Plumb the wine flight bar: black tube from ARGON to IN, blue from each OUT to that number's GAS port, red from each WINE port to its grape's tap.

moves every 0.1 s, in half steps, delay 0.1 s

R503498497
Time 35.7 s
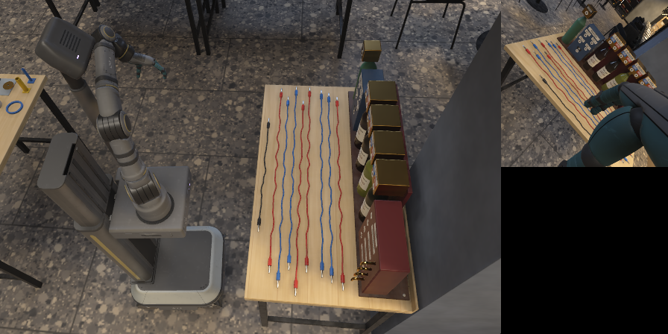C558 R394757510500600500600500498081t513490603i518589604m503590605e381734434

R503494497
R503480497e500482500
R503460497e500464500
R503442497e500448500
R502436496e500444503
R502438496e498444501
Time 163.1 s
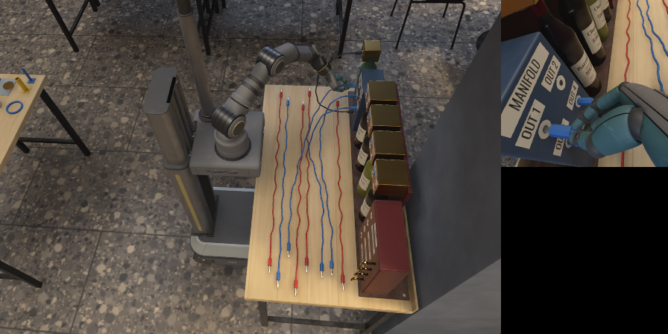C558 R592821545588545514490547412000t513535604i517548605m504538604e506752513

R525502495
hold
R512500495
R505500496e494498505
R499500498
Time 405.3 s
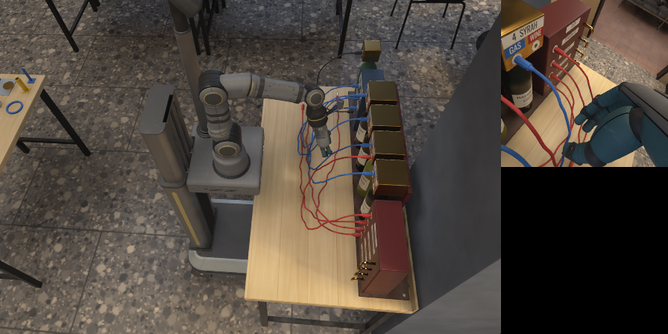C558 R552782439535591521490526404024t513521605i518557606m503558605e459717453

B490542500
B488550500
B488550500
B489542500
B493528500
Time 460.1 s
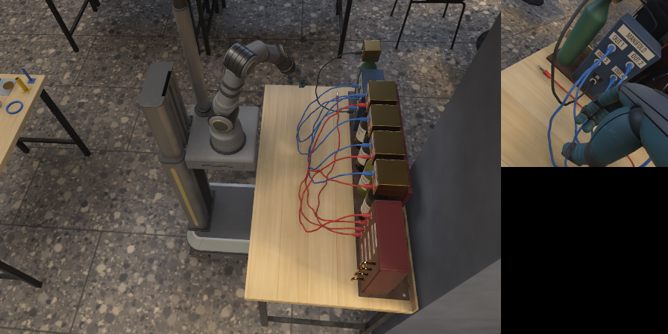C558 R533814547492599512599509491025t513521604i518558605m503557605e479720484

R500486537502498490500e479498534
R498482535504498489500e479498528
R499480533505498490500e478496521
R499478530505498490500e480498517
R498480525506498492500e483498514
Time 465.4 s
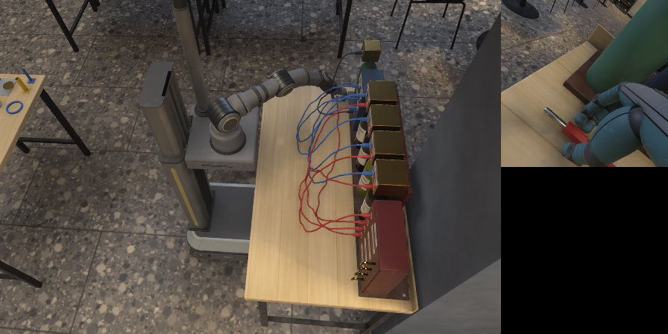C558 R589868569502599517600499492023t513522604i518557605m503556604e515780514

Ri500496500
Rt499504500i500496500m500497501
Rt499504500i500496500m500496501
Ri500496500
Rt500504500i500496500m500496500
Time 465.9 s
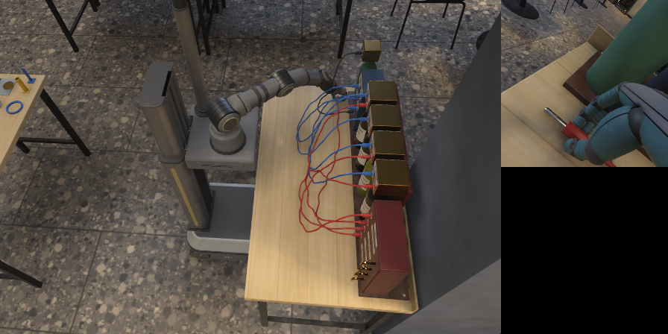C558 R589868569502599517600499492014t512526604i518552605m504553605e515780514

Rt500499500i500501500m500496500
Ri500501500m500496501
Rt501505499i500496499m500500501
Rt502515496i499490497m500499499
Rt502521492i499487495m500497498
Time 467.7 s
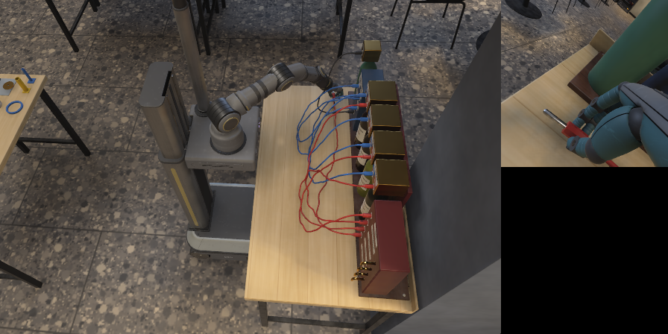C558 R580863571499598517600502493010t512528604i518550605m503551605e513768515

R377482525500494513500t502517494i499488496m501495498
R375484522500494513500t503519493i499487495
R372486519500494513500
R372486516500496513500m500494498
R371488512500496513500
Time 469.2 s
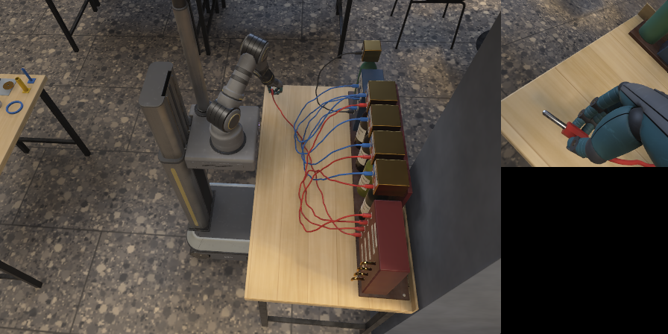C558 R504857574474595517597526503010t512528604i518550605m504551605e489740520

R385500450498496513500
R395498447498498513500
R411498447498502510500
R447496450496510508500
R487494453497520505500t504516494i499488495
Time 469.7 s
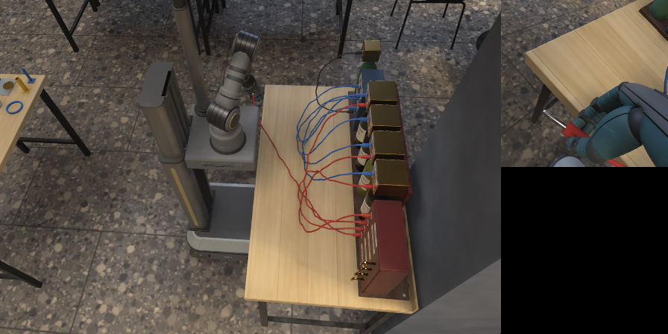C558 R483857565467593515594533504010t512528604i518550605m504551605e483735519

R535488458498532504500t503512496i499491497m500496498
R569484458497542503500
R590478455497548500500
R595472451496550498500
R595466446496550498500
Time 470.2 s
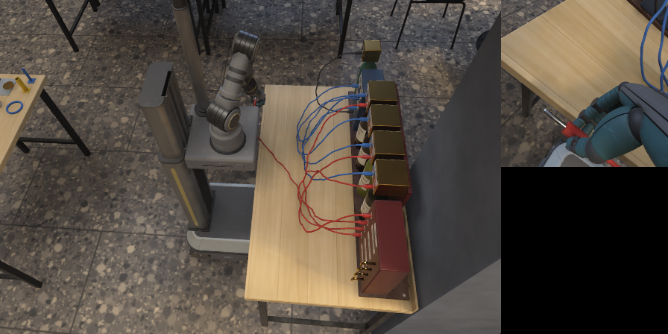C558 R493854556471593522591534477010t513528604i517550605m504551605e485732513

R593460443496550498500
R590456440496550498500
R585452436496550498500
R577442433496550498500
R568432429496550498500
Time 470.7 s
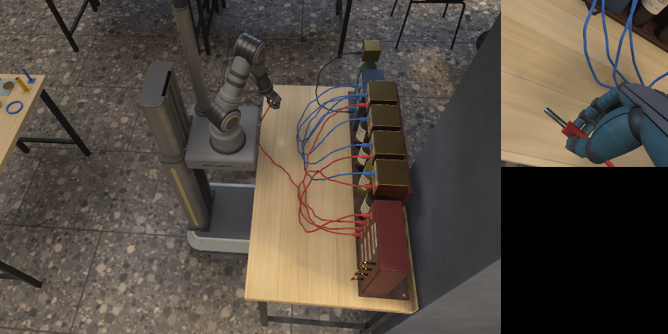C558 R510846545479594528580533449010t513528604i517550605m504551605e487727502

R558418423496550498500
R551408415494548500500t502513496i500489496m500496498
R546402409496546501500t502515495i500488495m500495498
R545400404496544501500t502517494i500487495
R550402401497544500500t502519493i499487495
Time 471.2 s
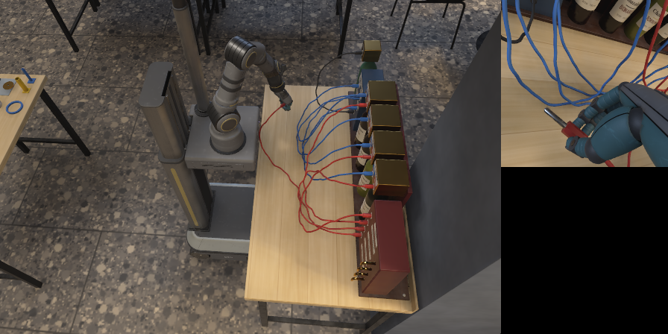C558 R522828528491595531556530423010t513528604i518550605m503551604e475719489

R553404398497544497500m500495498
R559408396497544497500
R563414395497544497500
R569420395497544497500
R573424394497544497500
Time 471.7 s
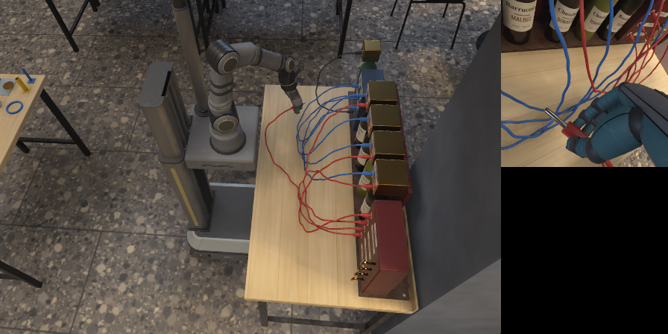C558 R535809507502595531531529409010t512528604i517550605m503551605e465717483

R577430393497544497500
R582434392496544498500
R587442392496544498500
R590450396496542498500
R592460401496536498500
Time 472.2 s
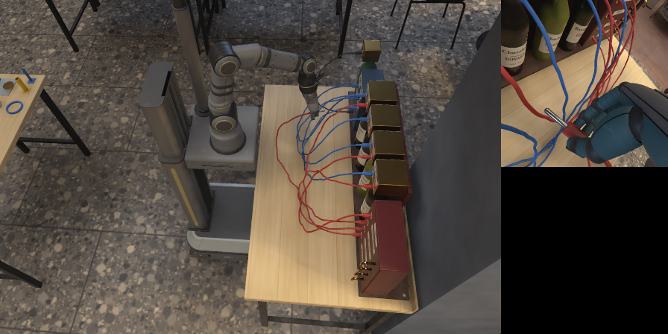C558 R549797488511596527505527404010t512528604i517550605m503551605e471718481

R589470407497528497500
R585482418499518498500
R577492430
R564500443
R553502458
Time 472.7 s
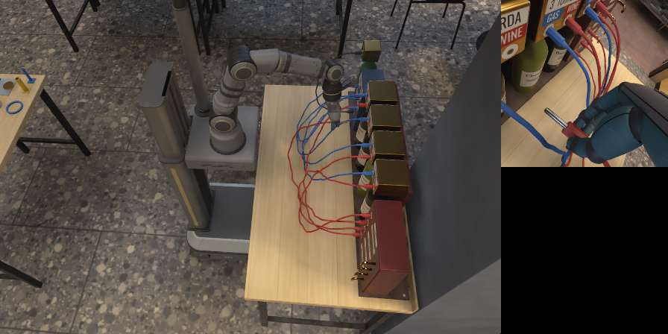C558 R568793470516596524490526404010t512528604i517550605m503551605e485722479

R538504471499500498500
R526504481
Rt502515495i500488496
Rt501512496i500490496m500496498
hold
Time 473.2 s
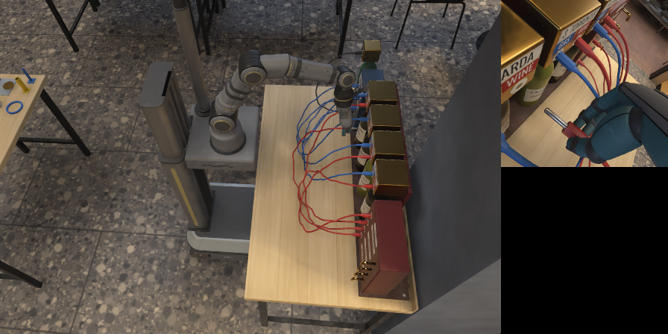C558 R573793467516596524490526404010t512528604i518550605m503551605e489724478

hold
Rt502513496i500491497
hold
hold
hold
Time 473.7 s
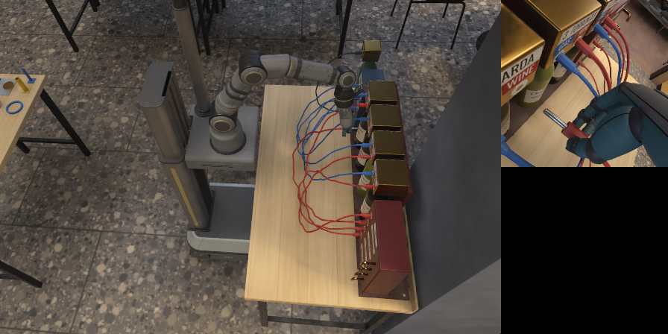C558 R573793466516596524490525404010t512528604i519550605m503551605e489724478

hold
hold
R506498498
R513498497500502503500
R522500495501504504500e528516505
R532500494501506507500
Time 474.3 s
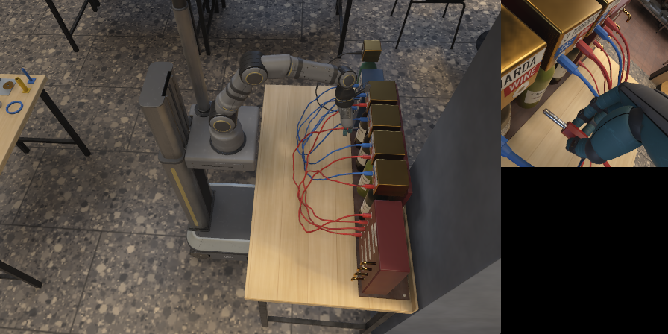C558 R575793466516596524489525404010t512528604i519550605m503551605e491725478

R537500495502506506500
R539500493502506506500
R536500493t502515495i498490496
R532500494500504500500t502517494i498489495m501495497e531524490
R529500497499502496500t503519493i499487495m501494497
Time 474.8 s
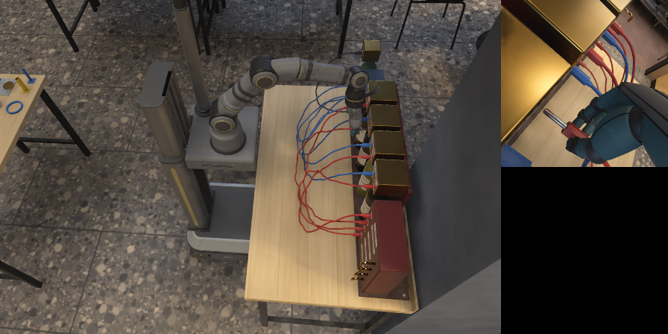C558 R583793465513596524484526405010t512528604i517549605m503551604e500730478

R526500497498502491500t502513496i500491497m501496499
R523500496498502488500
R519500497498502488500
R516498497498502488500t503514496m500496498
R514498498t504516495i499489496m500495498
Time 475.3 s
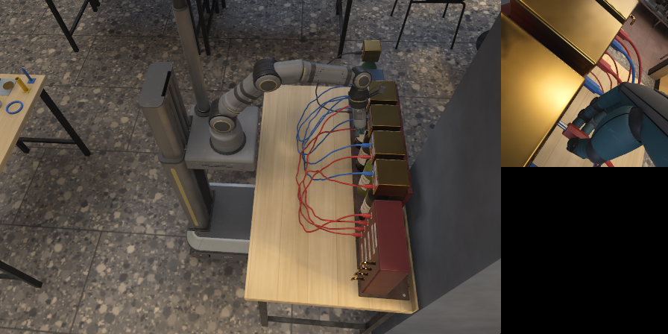C558 R586794465519595523484526405010t510528604i518550605m504551605e501732477

Rt505518494i499487495m500494497
R506500498500502497500t505519493
hold
hold
hold
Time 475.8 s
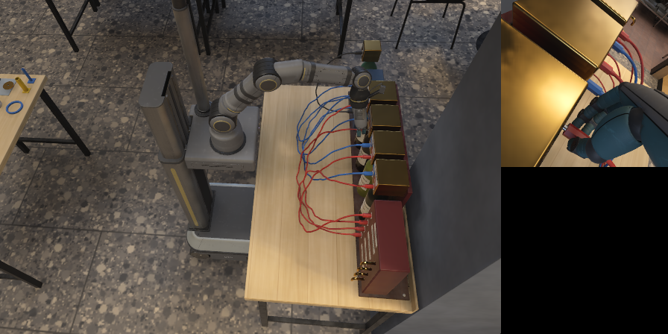C558 R587794465522595522484526405010t511528604i518550605m504551605e501732477

R502500499t504514495i499490496m500495498
R499500498t502505499i500497499m500498499
Rt500499500i500501500m500501500
R499498498t500499500i500501500
R497498500499500496500t500499500i500502500m500502500
R496500501498502491500t500498500i500502500m500503500
R493500501497504481500t500496500i500504500m500504500
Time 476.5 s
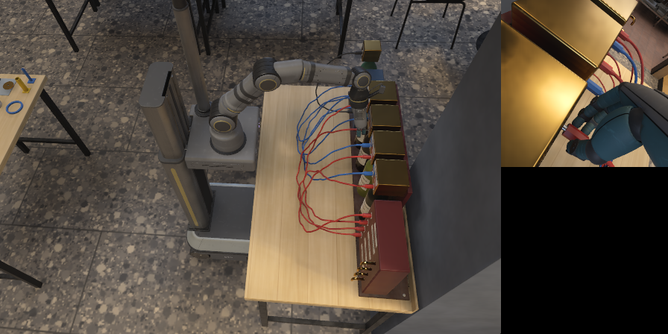C558 R587794465523595522484526405014t510526604i519552605m504553605e500731477

R488500502497506471500m500502500
R486502502495506463500t501498500i500503500m500501500
R483502501495508457500t502499500
R481504503493510454500i499501500m500501500
R480504501493512451500
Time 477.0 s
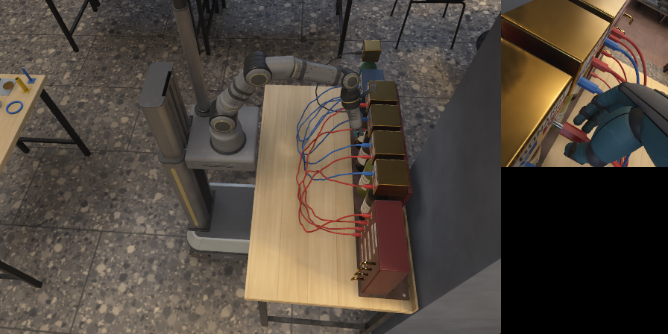C558 R585794465544588518486526405021t511522604i519556605m504556605e490724479

R481504503493510451500t501500500
R481504503494510450500
R483506504494510450500
R484506503493510451500
R485506504494510455500
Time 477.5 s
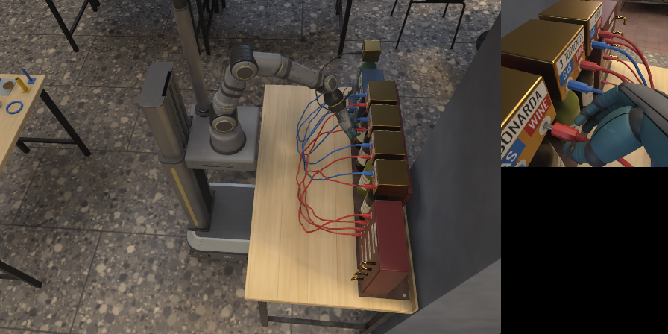C558 R582794465575566508488526404022t513522604i518556605m504557605e481720481

R487506503495508460500
R491504502497506469500
R494502502499504477500
R498500501500502487500
R499500498
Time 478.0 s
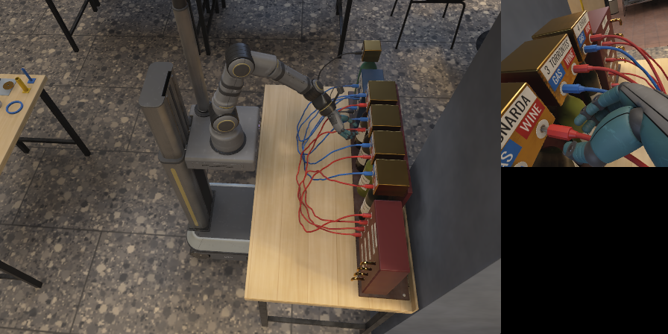C558 R581794466587550504490526404022t513522604i518556605m504557605e479720483

hold
Rt500503500i500497500m500498500
Rt500505500i500495500m500496500
Rt500505500i500495500
Rt500505500i500495500m500496500
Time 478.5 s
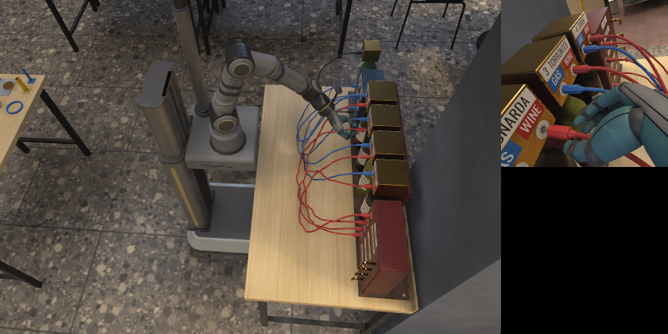C558 R580794466587549504490526404016t513525605i518553605m504554605e479720483

Rt500505500i500495500m500496500
Rt500504500i500495500m500496500
Rt500505500i500494500m500496500
Rt500505500m500496500
Rt500500499i500499499m500496500
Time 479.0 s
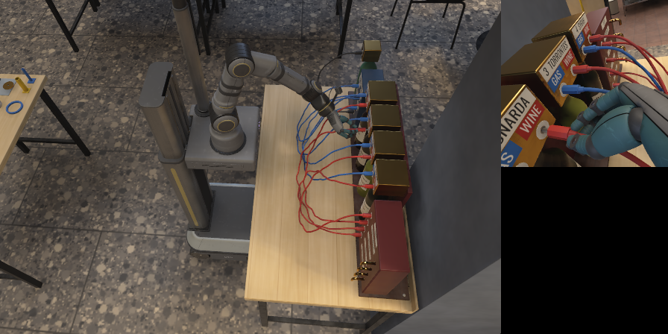C558 R580794466587549504490526404004t513531605i518547606m504548605e479720483

Rt500500499m500495500
Rm500495500
Rm500495500
Rm500494500
Rm500497499
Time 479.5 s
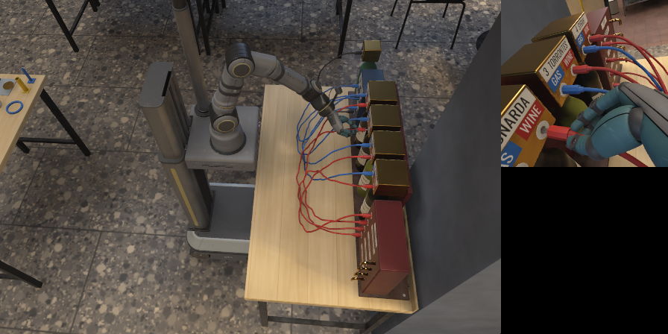C558 R580794466587549504490526404003t513530605i518547605m504543606e479720483

Rt501515495i499491497m500495497
Rt503527488i499483492m501491494
Rt504533482i498479489m501488492
R504500499i499478488
R509500498t504529485i500481491m499489494
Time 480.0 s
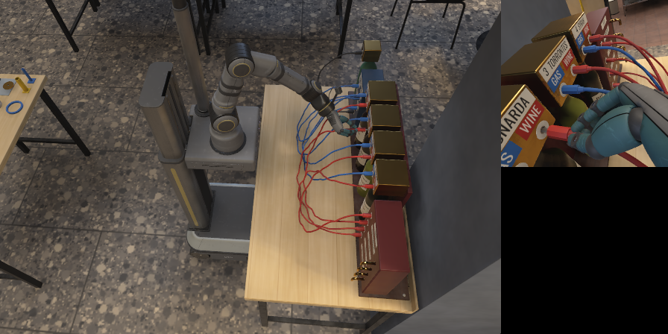C558 R580794466587549504490526404000t513533604i518545605m504542605e479720483

R517500499t503523489i499485493m500491495
R524500498500500500500t502518492i499488495m500492496
R531502497t502514495i501491496m500494497
R536502496t502508498i502494498m501497499
R537502497t502507499i500495499
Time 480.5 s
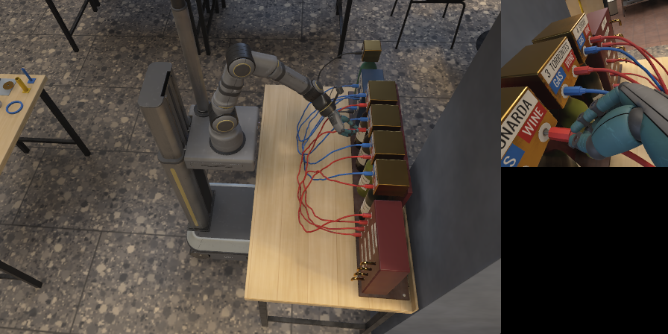C558 R583794465587549503489526404000t512532604i518546605m503541605e481721483

R531504497t502508498i499494498
R521502498t502509497i499493497m501496498
R519502497t502511496i500492497
R512502498
R506502500t502513496i499491497m500495498
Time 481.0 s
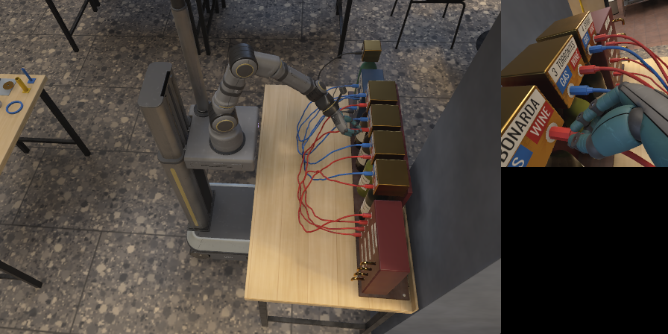C558 R584794465587549503489526404000t512532604i518546605m504541605e483721483

R498502501t502514495i499490496
R493502501t502515495m500494497
R493502501t502516494i499489496
Rt502517493i498488495m501493496
Rt501514495i498490496m502494497
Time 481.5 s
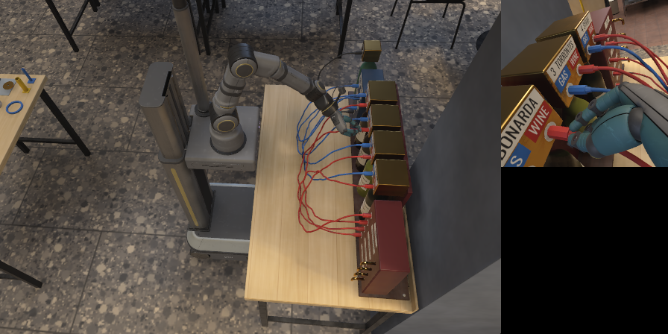C558 R583794465588548503489526404000t513533604i519545606m503541605e481721483

Rt501508498i498494498m501497499
hold
hold
hold
Rt500507498i499495498m501498498
Rt500499499i500502499m501505499
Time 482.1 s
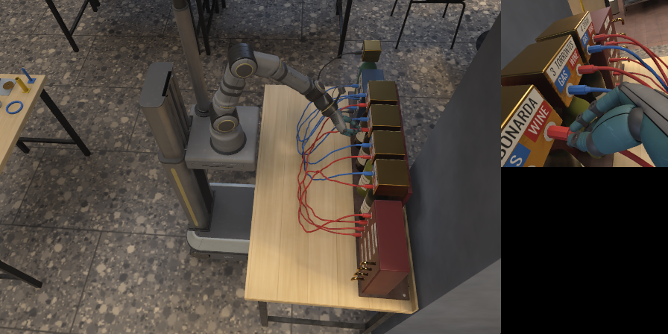C558 R583794466588548503490526404000t513532605i518546606m503541606e481721483

Rt500491500i500509500m501514500
Rt500488500i500511500m500514500
Ri499510499m500514499
Ri500505500m500506500
Ri500501500m500502500
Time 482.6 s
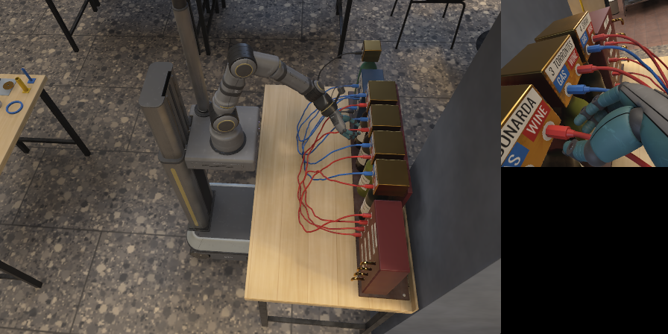C558 R583794466587548503489526404024t513521605i518558605m503558605e481721483

hold
R499496498
R494490500
R487480500500500503500t500495500i500505500m500505500
R476470502501498507500t500490500i500510500m500510500
R464460501502496514500t500485500i500515500m500515500
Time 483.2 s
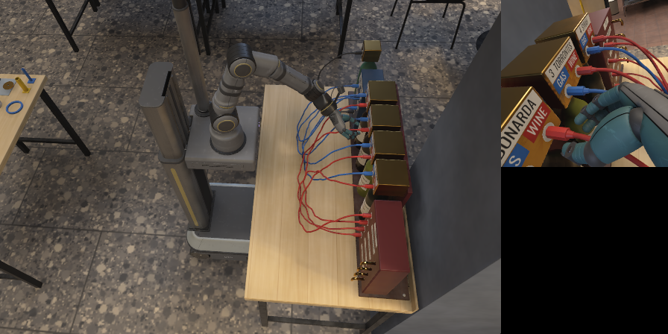C558 R582793466587549503489526404029t513519605i518560606m503560605e478720482

R453456503502494521500t500483500i500517500m500517500
R443456504503492531500t500482500i500518500m500517500
R439458505505490540500t500483498i500514499m500517499
R436460504505488546500i500510498
R436462504507486549500m500506500
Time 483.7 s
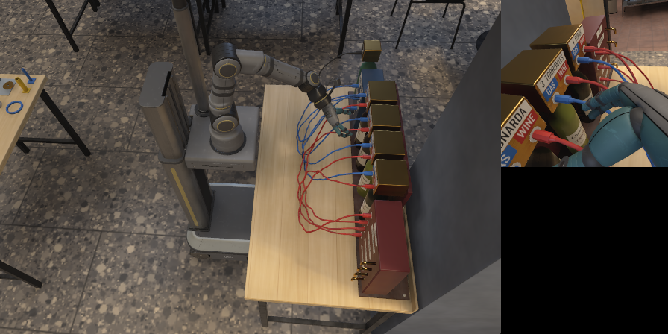C558 R570784467574566509489525404081t513492604i518586605m503588605e465717480

R434464506507486549500m500502500
R436464507508486550500
R438466508507486549500
R444470508506488545500
R453476506505490537500
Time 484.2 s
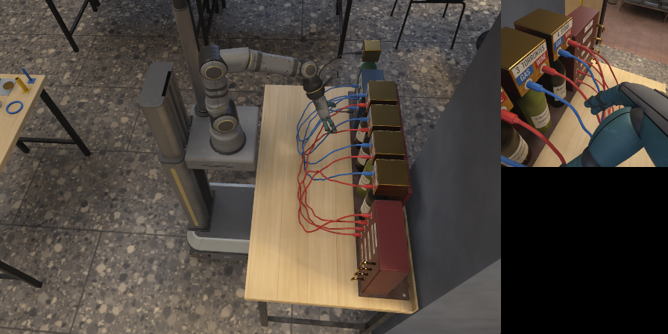C558 R557778468551584517490526404081t513490603i518589604m503590605e457717478

R466482503503494529500
R479488500503496519500
hold
hold
hold
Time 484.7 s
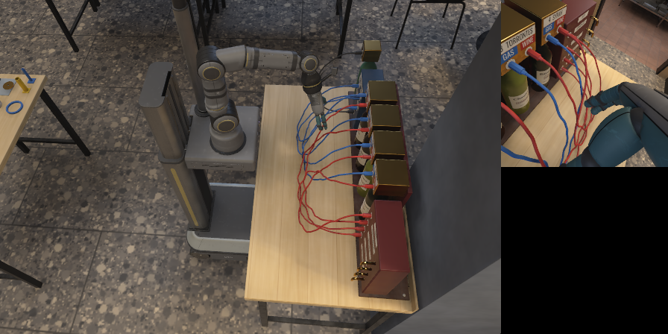C558 R551775469536591521489526404081t513490603i518589604m503590605e457717478

hold
hold
hold
R503502497
hold
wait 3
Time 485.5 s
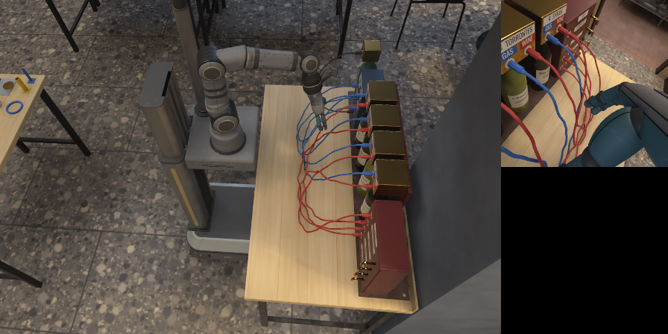C558 R551776469536591521489526404081t513490603i518589604m503590605e457717478

hold
hold
hold
hold
hold
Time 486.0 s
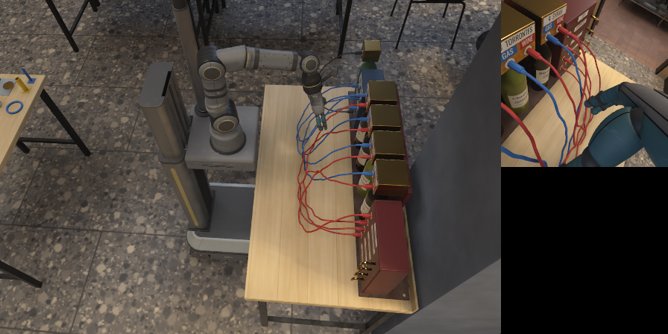C558 R551776469536591521489526404081t513490603i518589604m503590605e457717478

hold
hold
hold
hold
hold
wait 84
done
